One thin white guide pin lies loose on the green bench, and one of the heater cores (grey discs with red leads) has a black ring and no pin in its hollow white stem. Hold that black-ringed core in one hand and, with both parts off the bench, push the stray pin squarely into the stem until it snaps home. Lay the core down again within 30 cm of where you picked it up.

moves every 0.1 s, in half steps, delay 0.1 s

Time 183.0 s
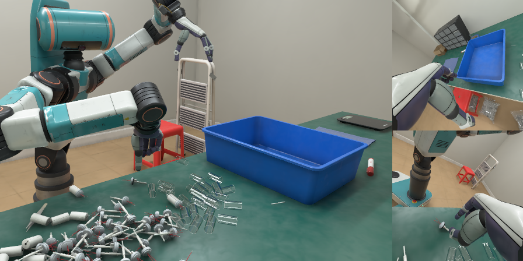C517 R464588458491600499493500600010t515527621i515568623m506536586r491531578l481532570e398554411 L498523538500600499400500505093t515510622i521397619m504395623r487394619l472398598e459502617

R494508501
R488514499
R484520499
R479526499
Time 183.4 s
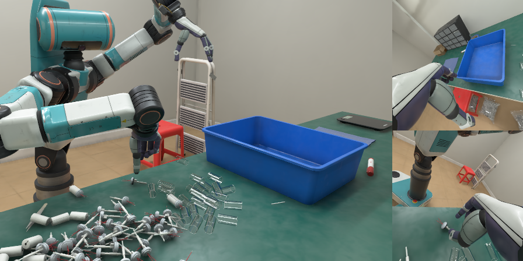C517 R462590458491600499493500600013t515525622i515570623m506536587r491532579l482532570e397554410 L498523538500600499400500505093t515510622i521397619m504395623r487394619l472398598e459502617

R479530499
R487530500
R494528501
R497524499
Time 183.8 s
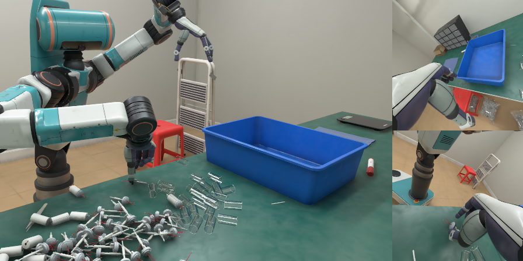C517 R459597458491600499493500600013t515525622i515570623m506536587r491532579l482532570e392552410 L498523538500600499400500505093t515510622i521397619m504395623r487394619l472398598e459502617

R500516500
R500508500
hold
R500500500
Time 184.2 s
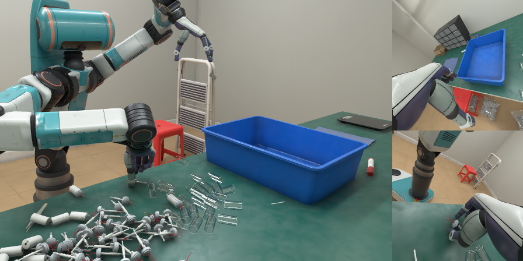C517 R459600458491600499492500600013t515525622i515570623m506536587r491532579l482532570e392552410 L498523538500600499400500505093t515510622i521397619m504395623r487394619l472398598e459502617

hold
hold
R498504501
R498506501
Rt500499501
R500506500
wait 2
R498502501
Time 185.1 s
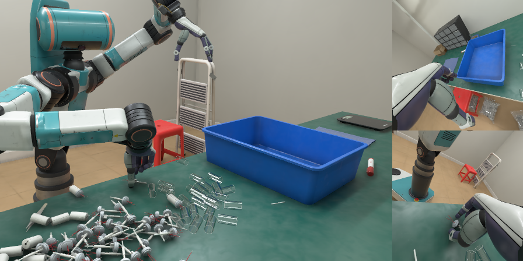C517 R459600458492600499493501600013t515525622i515570623m506536587r491532579l482532570e392552410 L498523538500600499400500505093t515510622i521397619m504395623r487394619l472398598e459502617

R499496503
hold
R500496500
hold
hold
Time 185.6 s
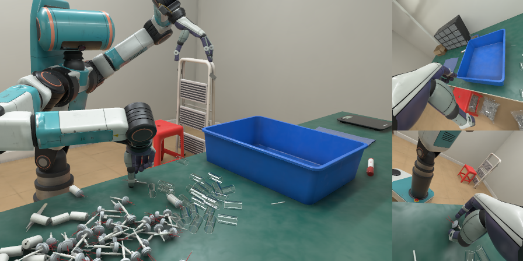C517 R459600458491600499493500600014t515524622i515570623m506536587r491532579l482532570e392552410 L498523538500600499400500505093t515510622i521397619m504395623r487394619l472398598e459502617

Rt500503499i500501500
Rt500506499i500498500
Rt500506500
hold
Rt500503500i500498500
Rt500504500i500498500
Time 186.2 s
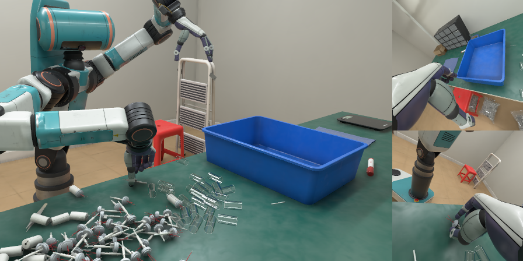C517 R459600458491600499493500600008t515529622i515569623m506536587r491532579l482532570e392552410 L498523538500600499400500505093t515510622i521397619m504395623r487394619l472398598e459502617

Rt500504500i500497500
Rt500504500i500497500
Rt500502500i501496500
Rt500500499i501500500m500500499r500499499
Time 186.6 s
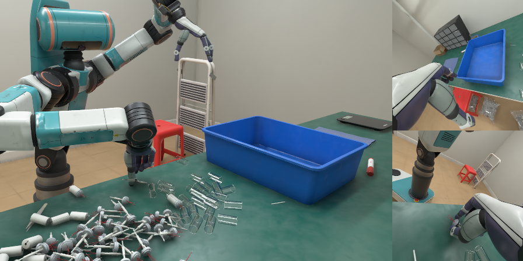C517 R459600458491600499493500600003t515533622i515567623m506536587r491532579l482532570e392552410 L498523538500600499400500505093t515510622i521397619m504395623r487394619l472398598e459502617

Rt500502499i500499500m500499498r500499498l500500499
Rr500499497
Rm500499498
hold
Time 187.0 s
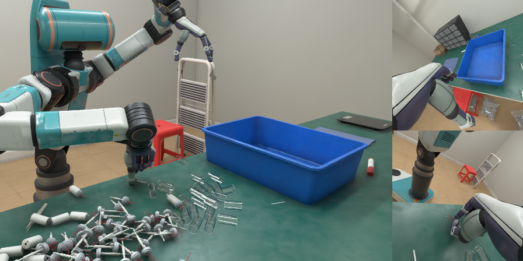C517 R459600458491600499493500600001t515534622i515565623m506536586r492531577l482532569e392552410 L498523538500600499400500505093t515510622i521397619m504395623r487394619l472398598e459502617

Rl501500500
Ri500499500
hold
hold
hold
Rl501500500
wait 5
Rt500499500
hold
Rt500498500
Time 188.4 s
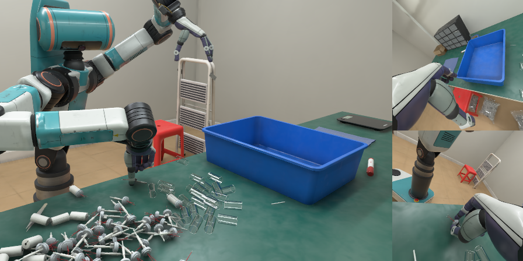C517 R459600458491600499493500600000t515535621i515564623m506535584r492531576l482532568e392552410 L498523538500600499400500505093t515510622i521397619m504395623r487394619l472398598e459502617

hold
Rt500498500r500500501l501500500
Rt500498500r500500501
Rr500500499
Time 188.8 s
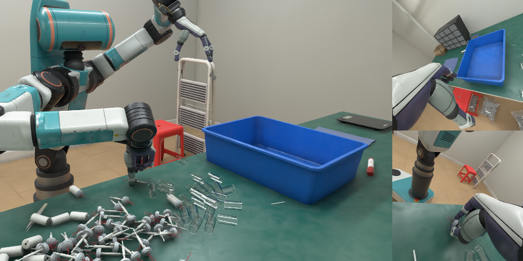C517 R459600458491600499493500600003t515532622i515564623m506535584r492531576l482532568e392552410 L498523538500600499400500505093t515510622i521397619m504395623r487394619l472398598e459502617

Rr500500499
hold
hold
R500492500500502500500
R501486502500508500500
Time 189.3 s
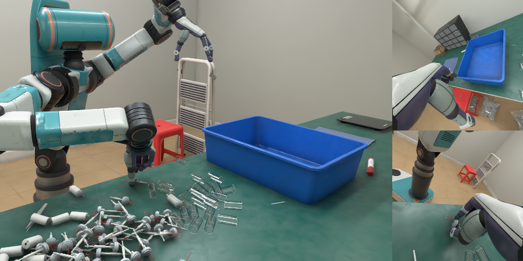C517 R459600458491600499493500600004t515531622i515564623m506535584r492531577l483532568e392552410 L498523538500600499400500505093t515510622i521397619m504395623r487394619l472398598e459502617

R503486505500518500500
R508490507500530500500
R514492511500536500500t500501500
R520494517499538498500
